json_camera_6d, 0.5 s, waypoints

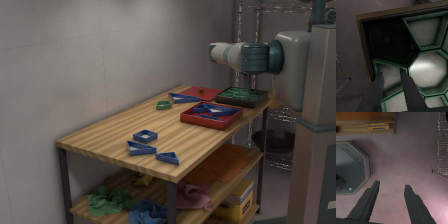R 802 -234 1910, 1 95 33, 69 -24 68, 52. L 465 -115 2183, 1 95 31, -54 27 -80, 35. Base. Camera 637, -1 -95 -33
{"right": {"position": [0.802, -0.234, 1.910], "rotation": [-0.722, -0.220, 0.656, 0.692, -0.239, 0.681], "gripper": 0.052}, "left": {"position": [0.465, -0.115, 2.183], "rotation": [0.839, 0.158, -0.520, -0.543, 0.270, -0.795], "gripper": 0.035}, "base": [0.000, 0.000, 0.000]}

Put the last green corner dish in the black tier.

{"right": {"position": [0.801, -0.234, 1.910], "rotation": [-0.717, -0.227, 0.659, 0.697, -0.237, 0.677], "gripper": 0.052}, "left": {"position": [0.465, -0.125, 2.179], "rotation": [0.845, 0.158, -0.511, -0.534, 0.280, -0.798], "gripper": 0.021}, "base": [0.000, 0.000, -0.001]}
